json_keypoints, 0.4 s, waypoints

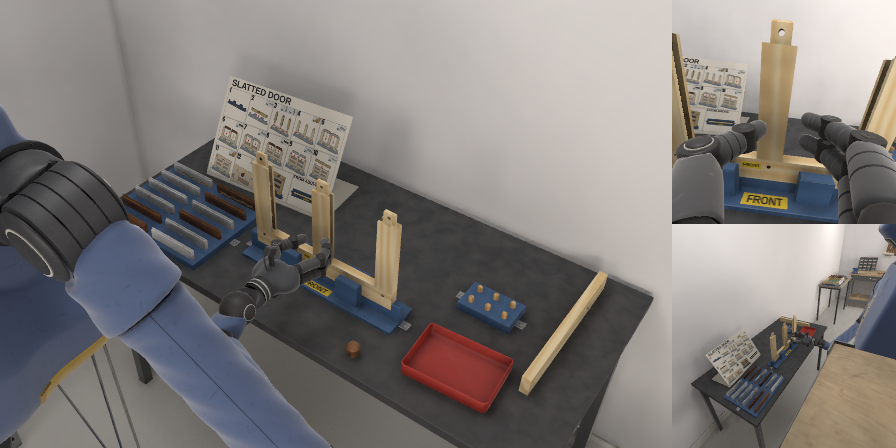R 681 -178 168, 100 3 -4, 3 -100 5, 41, tips 0 -33 176, 15 30 178, -15 30 178. Base. Camera -350 -1003 1331, 62 45 -64, 59 -80 0
{"arm": {"points": [560.9, -181.6, 172.5, 679.8, -147.9, 165.9, 681.7, -208.3, 169.2], "thumb": [0.0, -32.6, 176.2], "index": [15.2, 30.5, 177.7], "middle": [-15.2, 30.4, 177.6]}, "base": [0.0, 0.0, 0.000]}

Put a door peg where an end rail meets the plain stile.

{"arm": {"points": [548.0, -292.7, 178.8, 661.3, -268.7, 139.9, 666.4, -311.3, 155.3], "thumb": [0.0, -24.4, 176.2], "index": [15.2, 22.6, 177.8], "middle": [-15.2, 22.5, 177.7]}, "base": [0.1, 0.1, 0.001]}
